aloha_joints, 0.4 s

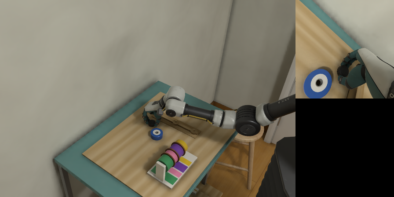R joints 37 11 59 -3 -60 19, 627 -367 30, 0 0 -100, 92 -38 0, 26, tips 15 26 124, 24 66 125, 6 67 125, -10 40 61, -21 40 55. Torso joints 386. Base. Camera 501 689 1021, 11 -78 -62, -99 -15 2
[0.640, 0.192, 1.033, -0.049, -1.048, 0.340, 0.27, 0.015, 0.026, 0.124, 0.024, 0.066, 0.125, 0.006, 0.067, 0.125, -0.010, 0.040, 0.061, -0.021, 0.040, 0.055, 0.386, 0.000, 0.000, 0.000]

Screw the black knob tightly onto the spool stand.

[0.515, 0.255, 1.310, 0.108, -1.105, 0.481, 0.11, 0.016, 0.034, 0.122, 0.023, 0.061, 0.124, 0.006, 0.062, 0.124, -0.010, 0.041, 0.058, -0.021, 0.040, 0.052, 0.386, 0.000, 0.000, 0.000]
